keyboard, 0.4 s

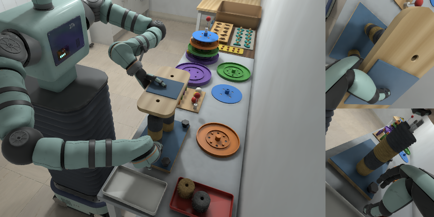R -4 665 465, 3 100 0, 38 -1 92, 49, tips 13 9 105, 18 71 105, 4 69 106. L 25 496 663, 88 0 -48, 0 -100 0, 15, tips 11 -25 104, 18 -52 105, 4 -54 105. Base. Camera 787, 3 67 74, 100 -4 0

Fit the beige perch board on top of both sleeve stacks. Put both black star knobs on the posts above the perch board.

R> d37 f34 w34 i1 q1 j1 x1 thumb 0 -2 0 middle 0 1 0 L> a4 f18 s8 x15 thumb 1 0 0
